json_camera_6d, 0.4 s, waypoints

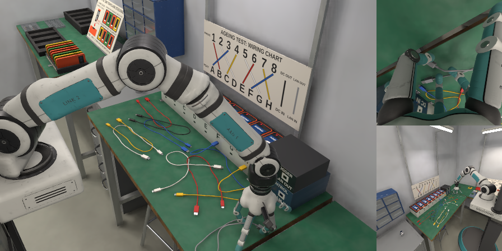R 202 298 1033, 1 82 57, -64 -43 63, 42, tips 0 -29 147, 112 -36 130, 17 23 147, -17 23 146, -113 -37 129. Base. Camera 861, -1 -82 -57
{"arm": {"position": [0.202, 0.298, 1.033], "rotation": [-0.768, 0.369, -0.524, -0.641, -0.432, 0.635], "gripper": 0.042, "thumb": [0.000, -0.029, 0.147], "index": [0.112, -0.036, 0.130], "middle": [0.017, 0.023, 0.147], "ring": [-0.017, 0.023, 0.146], "little": [-0.113, -0.037, 0.129]}, "base": [0.000, 0.000, 0.000]}

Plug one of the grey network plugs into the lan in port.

{"arm": {"position": [0.198, 0.291, 1.040], "rotation": [-0.768, 0.369, -0.524, -0.640, -0.431, 0.635], "gripper": 0.052, "thumb": [0.000, -0.033, 0.147], "index": [0.113, -0.037, 0.129], "middle": [0.019, 0.027, 0.147], "ring": [-0.019, 0.027, 0.146], "little": [-0.114, -0.037, 0.128]}, "base": [0.000, -0.001, 0.000]}
